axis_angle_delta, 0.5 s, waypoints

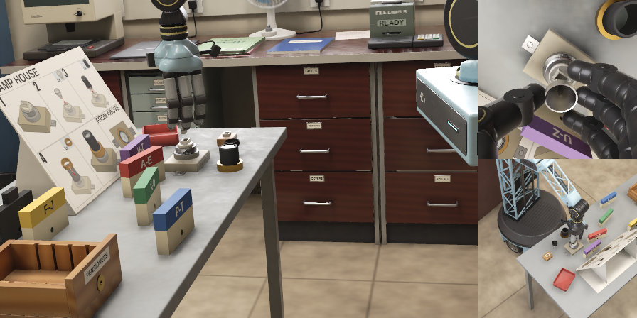R 638 -389 914, 0 0 -100, -30 95 -1, 29, tips 0 -24 175, 30 18 176, 0 29 179, -30 18 176. Camera 493 1341 1337, 1 -96 -29, -100 1 -8

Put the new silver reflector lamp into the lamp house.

position: -0.1 0.3 -0.9; rotation: 0.48 0.88 0.00 0.9; gripper: 1.4; thumb: 0.0 0.8 -0.2; index: 0.0 0.0 0.0; middle: 0.0 -1.5 -0.5; ring: 0.0 -0.1 0.0
